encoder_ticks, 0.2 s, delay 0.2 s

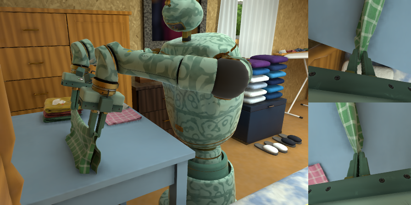R joints 108 24 -81 92 115 -109 12, 598 -69 938, 27 9 -96, 96 0 27, 3. L joints 114 43 -89 99 118 -100 -4, 601 197 938, 27 -9 -96, -96 0 -27, 10. Torso joints 191. Base. Camera 749 785 1204, -48 -83 -30, -86 50 -1
3277,2318,1131,3097,3357,806,2186,3,3343,2542,1039,3172,3387,912,2000,10,191,0,0,2048

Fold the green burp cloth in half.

3255,2356,1108,3227,3303,831,2266,4,3332,2597,1011,3303,3317,963,2058,5,190,0,0,2048
